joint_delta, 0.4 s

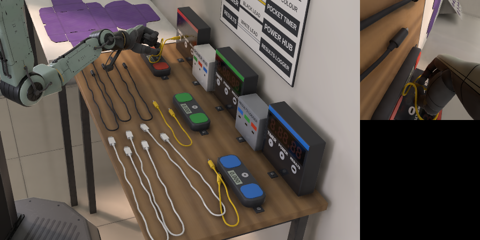R joints -67 -1 100 -26 -27 -50, 388 518 839, 90 26 -36, -28 96 2, 0, tips 22 43 129, 25 66 131, 8 54 75, -14 52 67. Torso joints 617. Base. Camera 747 -1124 1702, -14 81 -57, 98 19 4

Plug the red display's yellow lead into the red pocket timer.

R500500491495506506500t503522487i504479486m500500500 B500500500
